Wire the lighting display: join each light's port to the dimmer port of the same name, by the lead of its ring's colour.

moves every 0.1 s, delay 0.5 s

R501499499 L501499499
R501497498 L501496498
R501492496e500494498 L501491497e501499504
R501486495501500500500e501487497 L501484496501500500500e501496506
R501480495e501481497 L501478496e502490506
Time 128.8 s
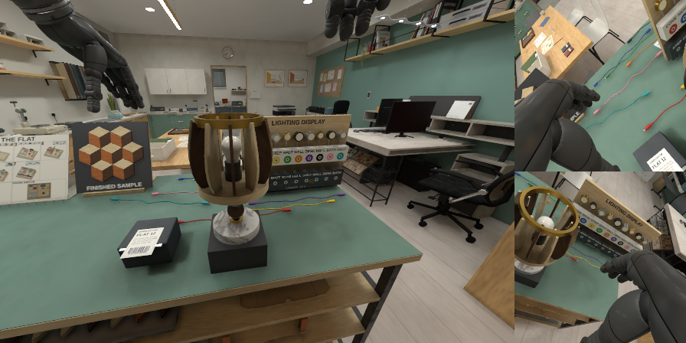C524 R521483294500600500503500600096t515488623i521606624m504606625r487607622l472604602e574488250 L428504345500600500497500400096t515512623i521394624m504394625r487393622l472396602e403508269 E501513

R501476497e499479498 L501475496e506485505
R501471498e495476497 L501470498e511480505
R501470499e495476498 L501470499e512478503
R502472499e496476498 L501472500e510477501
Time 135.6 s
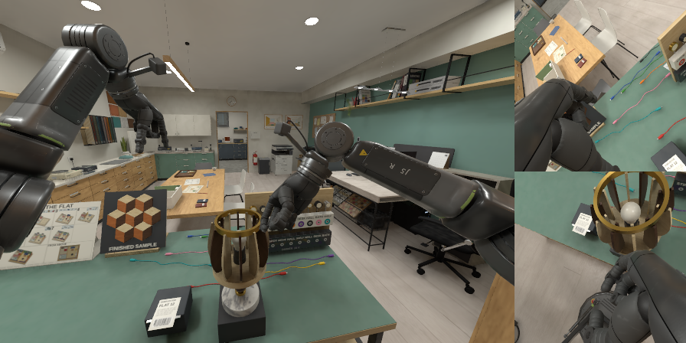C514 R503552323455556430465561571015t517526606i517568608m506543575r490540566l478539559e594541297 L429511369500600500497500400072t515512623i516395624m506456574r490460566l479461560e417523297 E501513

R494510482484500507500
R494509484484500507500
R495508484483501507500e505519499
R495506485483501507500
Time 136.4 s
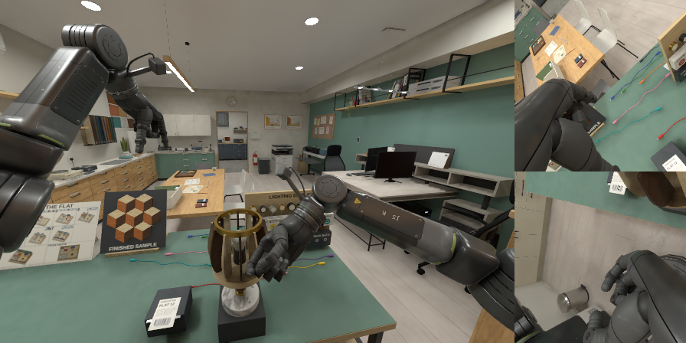C514 R497562310448511415450577540016t517525607i517568608m506543575r490540566l478539560e599560299 L429511369500600500497500400072t515512623i516395624m506456574r490460566l479461560e417523297 E501513

R497498490484502505500
R497497490483501505500
R498495491483501505500
R498494492483501504500e504512496
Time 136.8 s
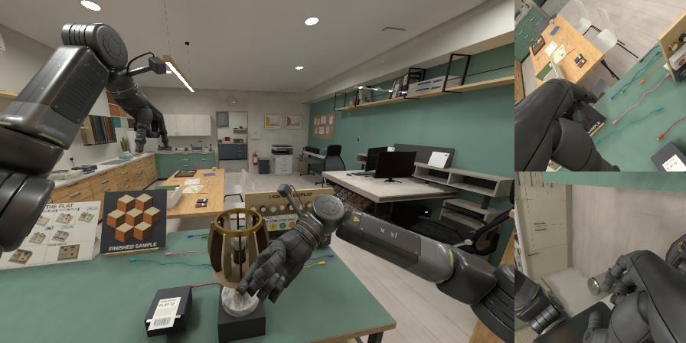C514 R495562305446487417445580523016t517525607i517568608m506543575r490540566l478539560e600567298 L429511369500600500497500400072t515512623i516395624m506456574r490460566l479461560e417523297 E501513

R498493494483502504500e502510497
R499492495483502504500
R501490496483502505500
R502487497483502505500
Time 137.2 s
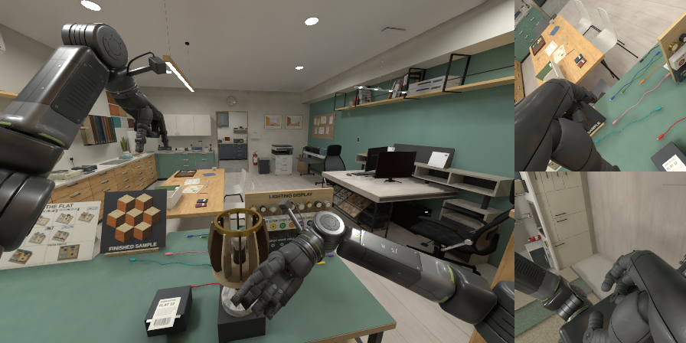C514 R494560302446464423440580505016t517525607i517568608m506543575r490540566l478539560e601574297 L429511369500600500497500400072t515512623i516395624m506456574r490460566l479461560e417523297 E501513

R503486498483501504500
R503485499483501504500
R503484500483501504500
R504486501482501504500
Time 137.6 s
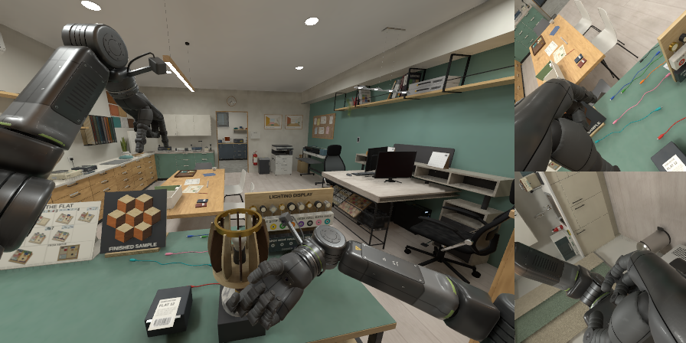C514 R493557301447445435435575489016t517525607i517568608m506543575r490540566l478539560e603578295 L429511369500600500497500400072t515512623i516395624m506456574r490460566l479461560e417523297 E501513

R504487502482501503500
R504489504482501503500e504506495
R503489504483500503500
R503491505483500503500
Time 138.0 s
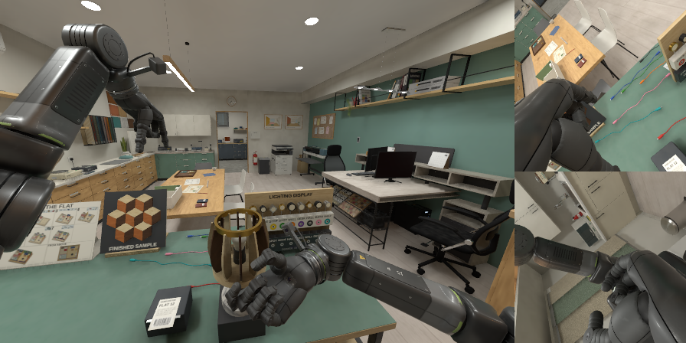C514 R494550302450429451431567473016t517525607i517568608m506543575r490540566l478539560e604583293 L429511369500600500497500400072t515512623i516395624m506456574r490460566l479461560e417523297 E501513

R502492506482499502500
R502493506482499502500
R502493507483499502500
R502494508483499501500
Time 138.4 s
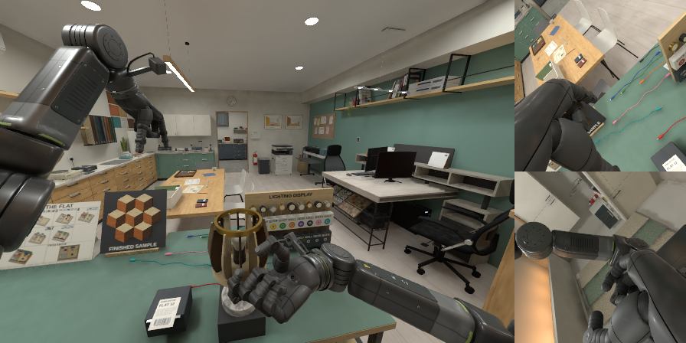C514 R496545304453417471428556459016t517525607i517568608m506543575r490540566l478539560e606585291 L429511369500600500497500400072t515512623i516395624m506456574r490460566l479461560e417523297 E501513

R502495508483498501500
R501496508482498501500
R501496509482498501500
R501497509482498501500e501503498
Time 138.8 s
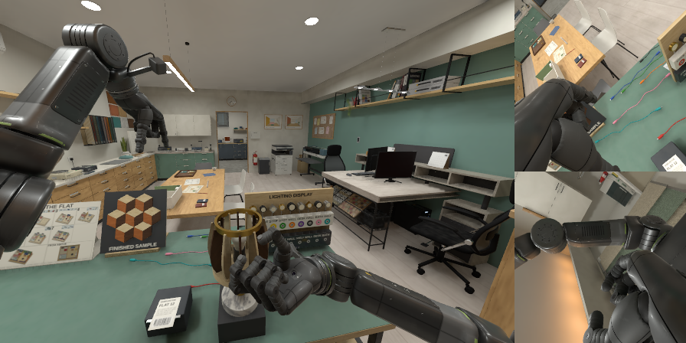C514 R497543308455411491427542446016t517525607i517568608m506543575r490540566l478539560e606589290 L429511369500600500497500400072t515512623i516395624m506456574r490460566l479461560e417523297 E501513

R501498510482498500500e500503498
R501499510483498500500e501504497
R501499510483497500500e500505497
R501500509483497500500e501504497
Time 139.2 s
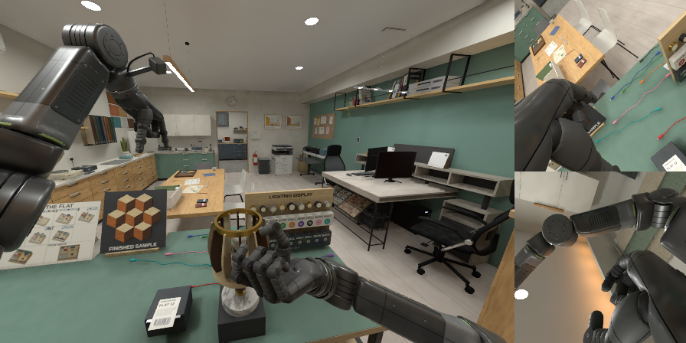C514 R497541313456411512428527436016t517525607i517568608m506543575r490540566l478539560e606592288 L429511369500600500497500400072t515512623i516395624m506456574r490460566l479461560e417523297 E501513

R501501509483497500500e501505497
R500502509483497500500e501505497
R500503510482497500500e500504498
R499503510482497499500
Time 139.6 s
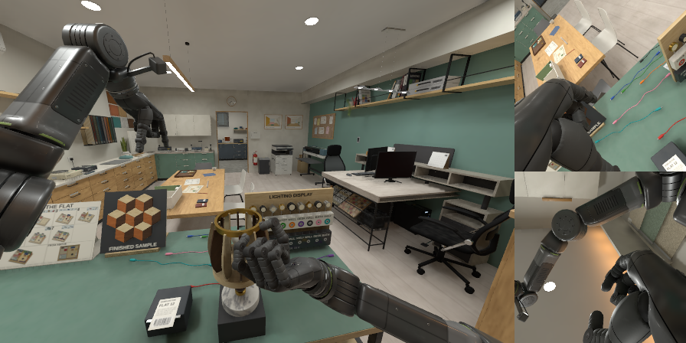C514 R497541318456416531430510429016t517525607i517568608m506543575r490540566l478539560e606594287 L429511369500600500497500400072t515512623i516395624m506456574r490460566l479461560e417523297 E501513

R499505509482497499500
R499505508483497499500
R499506508483497499500
R499506508483496499500
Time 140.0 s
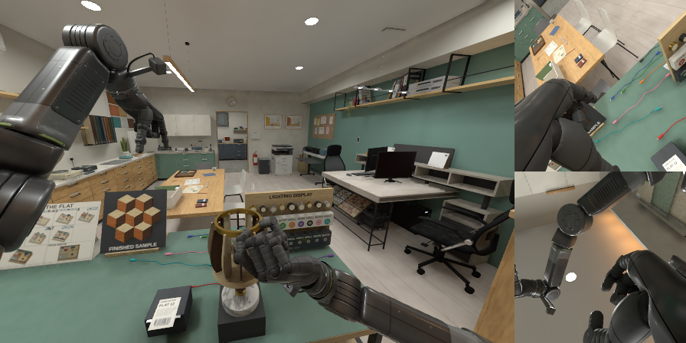C514 R497542323454425548433493426016t517525607i517568608m506543575r490540566l478539560e606595286 L429511369500600500497500400072t515512623i516395624m506456574r490460566l479461560e417523297 E501513

R499507507483496499500
R498507507483496499500
R498508506482497499500
R498508504483496498500
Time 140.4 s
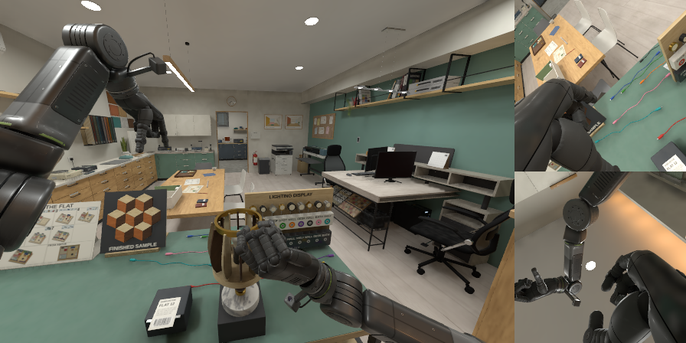C514 R497545327451440563436476427016t517525607i517568608m506543575r490540566l478539560e607597285 L429511369500600500497500400072t515512623i516395624m506456574r490460566l479461560e417523297 E501513

R498507502483496498500
R498504501483495499500
R497503498483495499500
R497502497484494499500
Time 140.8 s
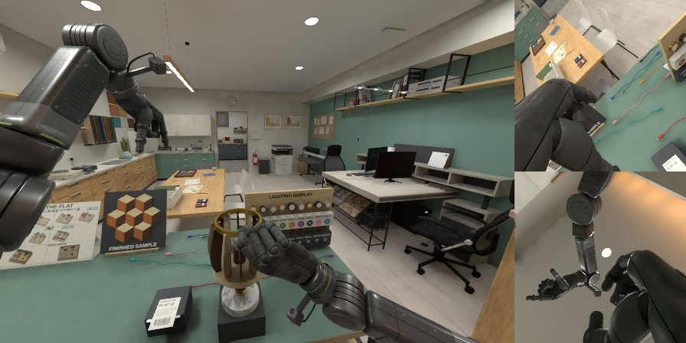C514 R496549331446457572440460431016t517525607i517568608m506543575r490540566l478539560e606599284 L429511369500600500497500400072t515512623i516395624m506456574r490460566l479461560e417523297 E501513

R497503496483495498500
R498505497483495498500
R498507498483496498500
R499509499483496497500e485523495
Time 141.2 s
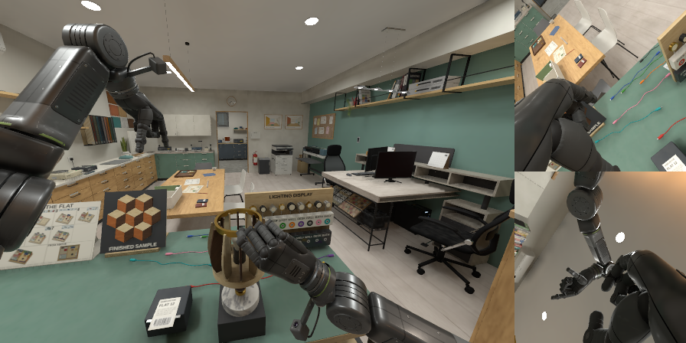C514 R494552332441475577443446438016t517525607i517568608m506543575r490540566l478539560e606601284 L429511369500600500497500400072t515512623i516395624m506456574r490460566l479461560e417523297 E501513

R500508499486497498500e485522495
R501504499492498499500
hold
hold
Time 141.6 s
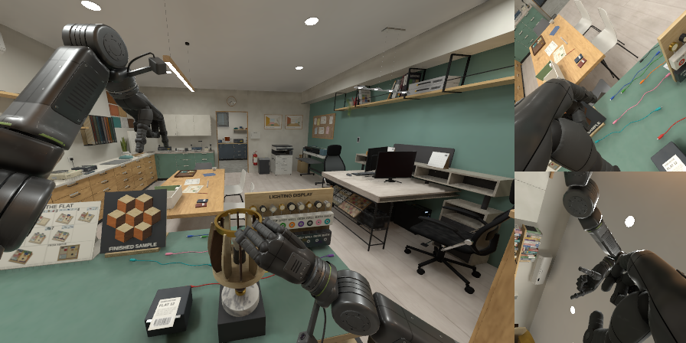C514 R493555332435494576445434449016t517525607i517568608m506543575r490540566l478539560e603606282 L429511369500600500497500400072t515512623i516395624m506456574r490460566l479461560e417523297 E501513

R500499499
hold
hold
R500498498
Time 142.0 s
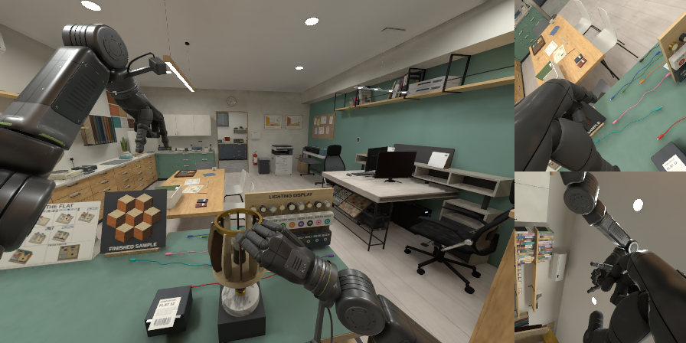C514 R493558332433506574445429456016t517525607i517568608m506543575r490540566l478539560e600611281 L429511369500600500497500400072t515512623i516395624m506456574r490460566l479461560e417523297 E501513

R500498497
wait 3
R501503500494499499500
R502508501487499498500
R504511502483499497500
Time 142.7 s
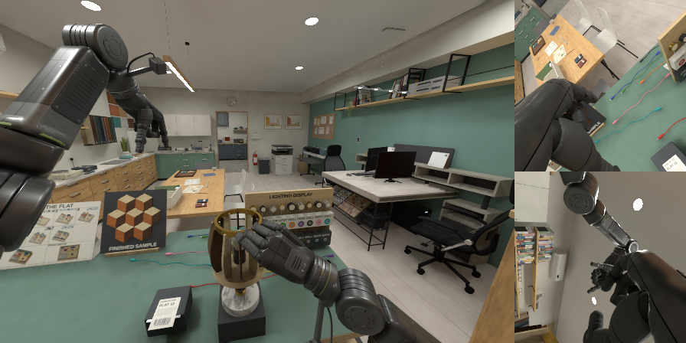C514 R493558331433506574446429456016t517525607i517568608m506543575r490540566l478539560e599612281 L429511369500600500497500400072t515512623i516395624m506456574r490460566l479461560e417523297 E501513

R505512503482499497500
R507511504482500498500
R508510504482501499500
R509507504482501499500
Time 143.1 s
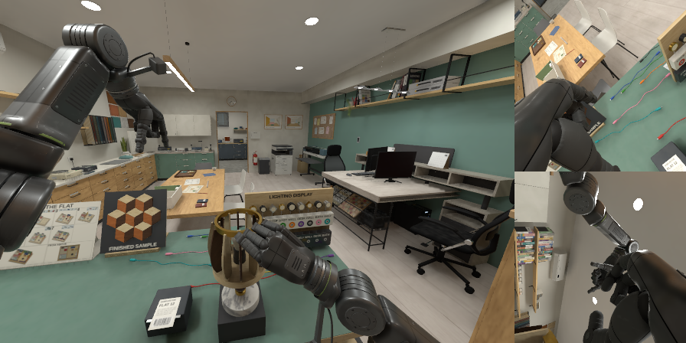C514 R493559332432510573445427459016t517525607i517568608m506543575r490540566l478539560e598614281 L429511369500600500497500400072t515512623i516395624m506456574r490460566l479461560e417523297 E501513

R510505504482501500500
R510502503483502501500
R510501502483502502500
R511498501483503503500
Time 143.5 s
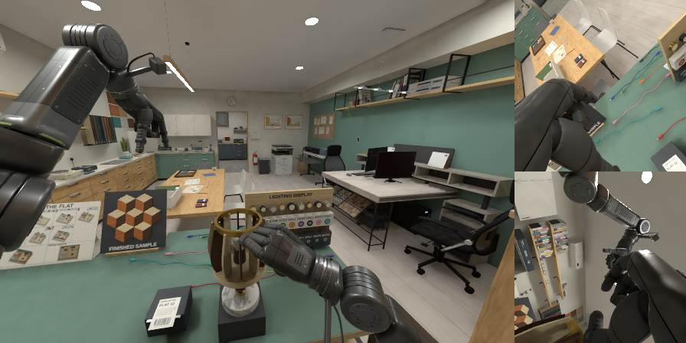C514 R495565333432529568443421477016t517525607i517568608m506543575r490540566l478539560e596617279 L429511369500600500497500400072t515512623i516395624m506456574r490460566l479461560e417523297 E501513

R512496502483503504500
R512495502483503505500
R513494503484504505500
R515494503484505505500
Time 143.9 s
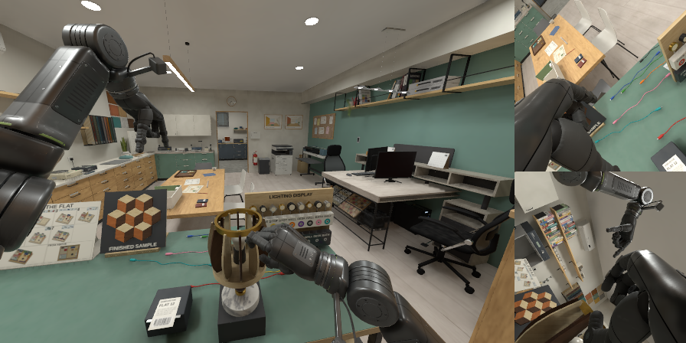C514 R499567335433544560443418498016t517525607i517568608m506543575r490540566l478539560e596617280 L429511369500600500497500400072t515512623i516395624m506456574r490460566l479461560e417523297 E501513

R516494504484506505500e498501501
R517495506484506506500
R517496507485507506500
R518496507485507506500
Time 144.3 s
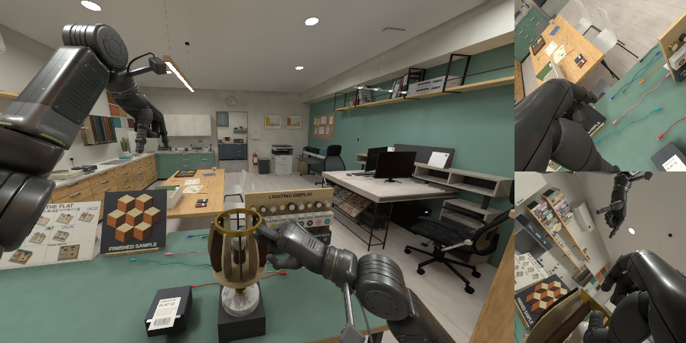C514 R503567335433554551449417520016t517525607i517568608m506543575r490540566l478539560e596616280 L429511369500600500497500400072t515512623i516395624m506456574r490460566l479461560e417523297 E501513

R519494507486508507500
R520491506486508508500
R520490506487508508500
R521488506487509509500
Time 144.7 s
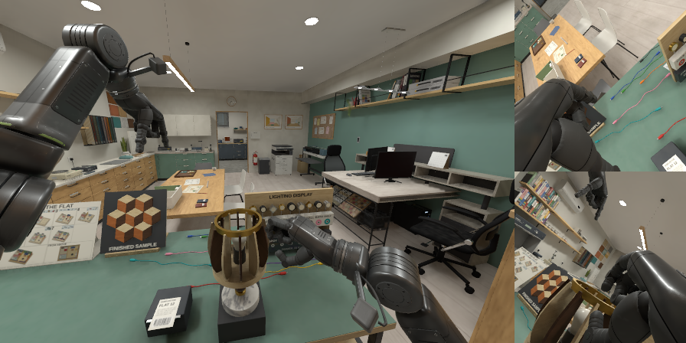C514 R509565338432559544457420541016t517525607i517568608m506543575r490540566l478539560e595616280 L429511369500600500497500400072t515512623i516395624m506456574r490460566l479461560e417523297 E501513

R520488505488509509500
R517488503491507508500
R512490502495505506500
R507494501497503504500
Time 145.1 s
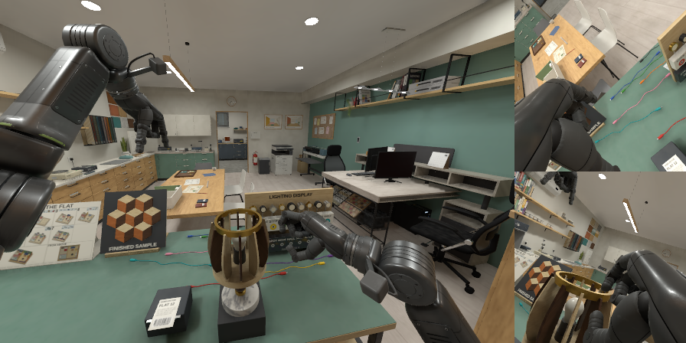C514 R517563340430560539470426560016t517525607i517568608m506543575r490540566l478539560e596615281 L429511369500600500497500400072t515512623i516395624m506456574r490460566l479461560e417523297 E501513

hold
R500499499500500500500
hold
hold
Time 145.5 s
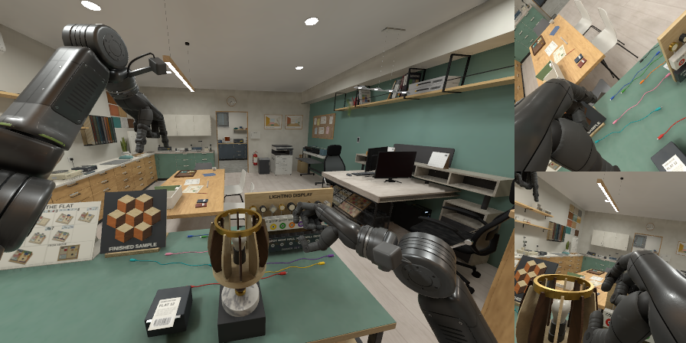C514 R524559342428557538485433573016t517525607i517568608m506543575r490540566l478539560e597614281 L429511369500600500497500400072t515512623i516395624m506456574r490460566l479461560e417523297 E501513

R511498494
R523496490499500501500
R538495486499501502500
R546494483498501503500
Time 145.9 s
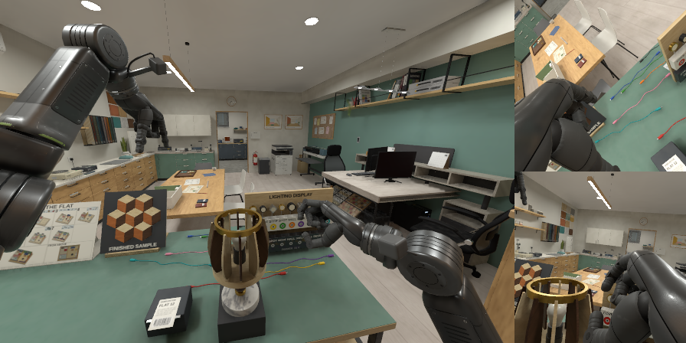C514 R525558343427556539488434574016t517525607i517568608m506543575r490540566l478539560e597614281 L429511369500600500497500400072t515512623i516395624m506456574r490460566l479461560e417523297 E501513

R551494482498502503500e525502470
R551493481498501503500
R551494482499501503500
R550494482499501503500
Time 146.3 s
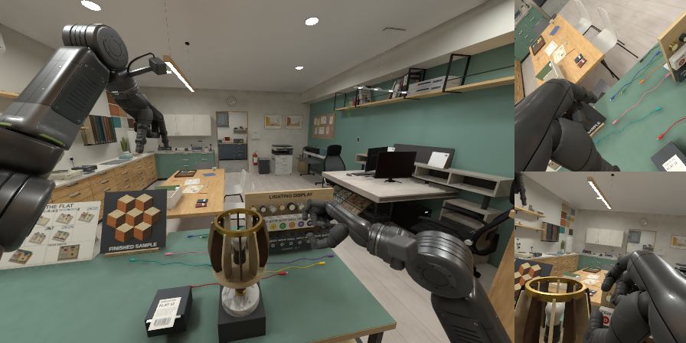C514 R531557341427556538489435575016t517525607i517568608m506543575r490540566l478539560e602614277 L429511369500600500497500400072t515512623i516395624m506456574r490460566l479461560e417523297 E501513

R550494482498502504500
R550493482498502503500e509502480
R550494482498501503500e506502485
R548494482499501503500
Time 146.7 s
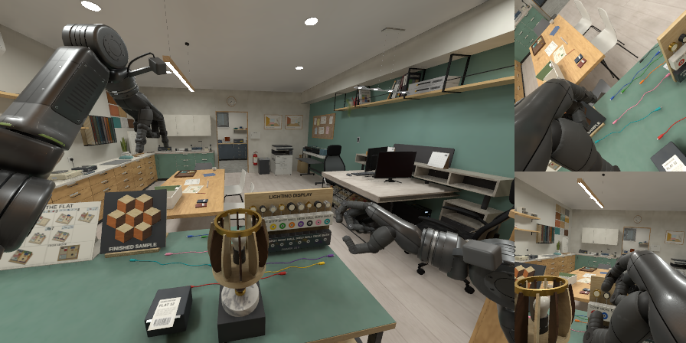C514 R550555334425554539493436576016t517525607i517568608m506543575r490540566l478539560e611614265 L429511369500600500497500400072t515512623i516395624m506456574r490460566l479461560e417523298 E501513

R540495485499501503500
R528496489
R514497494
hold
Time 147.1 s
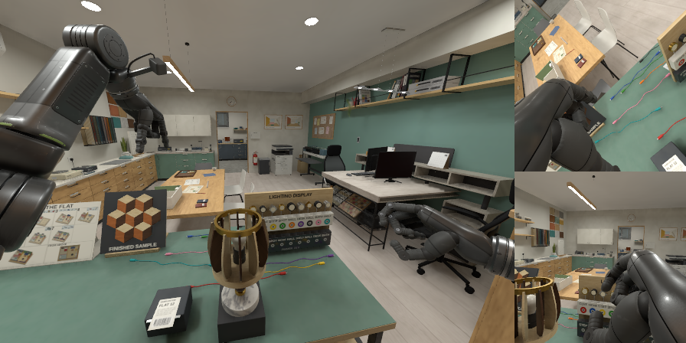C514 R570553328424551540498437578016t517525607i517568608m506543575r490540566l478539560e615615256 L429511369500600500497500400072t515512623i516395624m506456574r490460566l479461560e417523298 E501513

R499499499
hold
hold
hold
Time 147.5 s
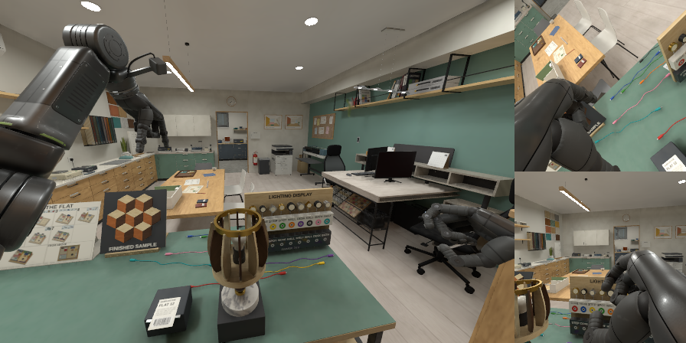C514 R584551323422548540501438578016t517525607i517568608m506543575r490540566l478539560e616615253 L429511369500600500497500400072t515512623i516395624m506456574r490460566l479461560e417523298 E501513

hold
R498499500
hold
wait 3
B502497499
